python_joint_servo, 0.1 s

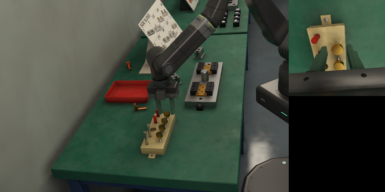R joints 4 46 78 0 56 -56, 599 -102 72, -1 0 -100, -79 61 0, 39. Torso joints 472. Base. Camera 1015 976 830, -26 -82 -51, -91 38 -15
arm.servo_j([0.067, 0.798, 1.365, -0.004, 0.982, -0.977])
arm.gripper.move(0.039)
torso.move(0.472)
base.move(0.000, 0.000, 0.000)

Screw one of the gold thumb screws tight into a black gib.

arm.servo_j([0.067, 0.809, 1.370, -0.004, 0.965, -0.977])
